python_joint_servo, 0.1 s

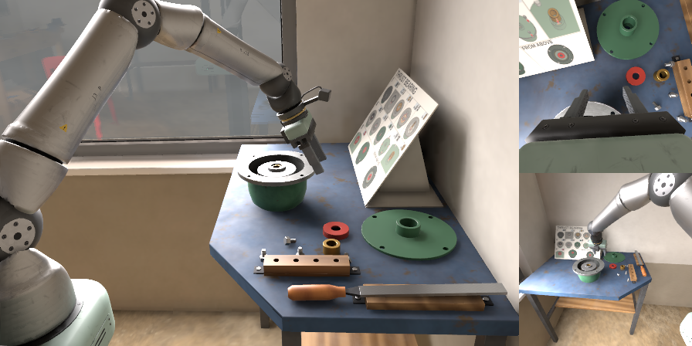R joints 29 44 -14 80 -19 44 -108, 512 -473 137, -5 -45 -89, -99 14 -1, 64. Torso joints 520. Camera -461 -428 553, 91 9 -41, 8 -100 -5
arm.servo_j([0.510, 0.767, -0.238, 1.393, -0.331, 0.770, -1.880])
arm.gripper.move(0.064)
torso.move(0.520)

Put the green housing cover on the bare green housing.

arm.servo_j([0.600, 0.830, -0.239, 1.304, -0.299, 0.802, -1.892])
arm.gripper.move(0.068)
